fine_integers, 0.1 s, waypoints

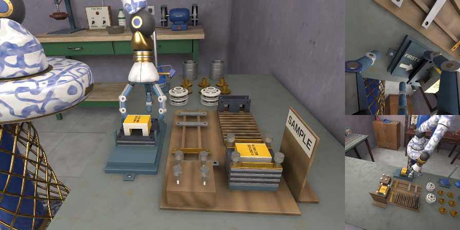R 398 16 47, -1 -25 -97, 0 -97 25, 103, tips 0 -61 147, 51 29 147, -51 30 147. Base. Camera 541 -579 355, -9 88 -47, 100 8 -3
39776,1571,4656,28843,-82,-106,10342,0,-6119,14719,5078,2939,14705,-5131,2967,14715,0,0,0

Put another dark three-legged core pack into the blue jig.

39770,1334,4685,28848,-81,-106,9688,0,-5742,14709,4614,2670,14707,-4590,2630,14678,-6,-12,1
